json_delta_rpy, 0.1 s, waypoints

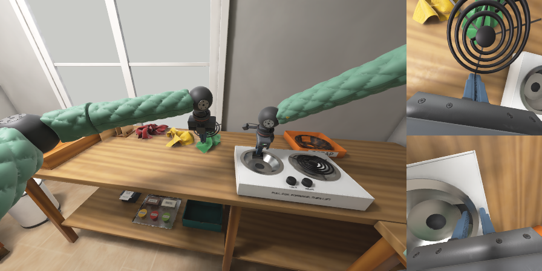R 632 -466 78, 28 -15 -95, 84 -44 31, 26. L 677 -185 158, 28 -13 -95, -43 -90 0, 2. Base. Camera 148 -30 463, 85 -25 -46, -28 -96 0

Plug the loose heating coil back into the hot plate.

{"right": {"position": {"x": 0.0, "y": -0.3, "z": 0.3}, "rotation": {"roll": 0.1, "pitch": 0.1, "yaw": 0.1}}, "left": {"position": {"x": 0.4, "y": 0.2, "z": 0.4}, "rotation": {"roll": 0.1, "pitch": 0.2, "yaw": 0.0}, "grip": 0.00}}
